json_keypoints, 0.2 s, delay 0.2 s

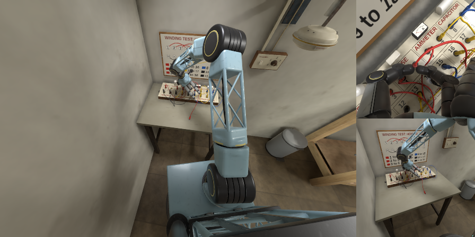R 867 -2 73, 23 -43 -87, -91 -42 -4, 3, tips 0 -15 159, 30 127 155, 0 11 161, -30 126 155. Base. Camera 13 195 787, 58 -7 -81, -12 -99 0
{"arm": {"points": [839.2, 49.1, 178.0, 877.5, 2.6, 73.6, 857.1, -6.9, 72.8], "thumb": [0.0, -15.1, 159.3], "index": [30.3, 126.7, 155.1], "middle": [0.0, 10.7, 160.6], "ring": [-30.3, 126.4, 155.5]}, "base": [0.0, 0.0, 0.000]}

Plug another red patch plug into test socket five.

{"arm": {"points": [838.7, 48.5, 165.2, 876.2, 1.5, 60.9, 858.1, -7.0, 60.1], "thumb": [0.0, -0.4, 148.8], "index": [30.3, 126.1, 155.2], "middle": [0.0, -11.2, 145.4], "ring": [-30.3, 125.6, 155.9]}, "base": [0.0, 0.0, -0.001]}
